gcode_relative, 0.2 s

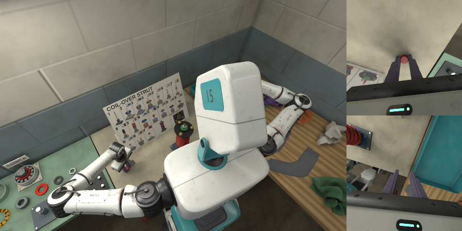R 372 -349 1027, 0 0 -100, 36 -93 0, 36. L 367 309 796, 0 0 -100, -66 75 0, 25. Base. Camera -102 238 1856, 54 -27 -80, -42 -91 2

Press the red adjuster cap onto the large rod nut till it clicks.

T2 G91 G1 X0.1 Y-0.1 Z4.2 A0.0 B0.0 C0.0 S13.7
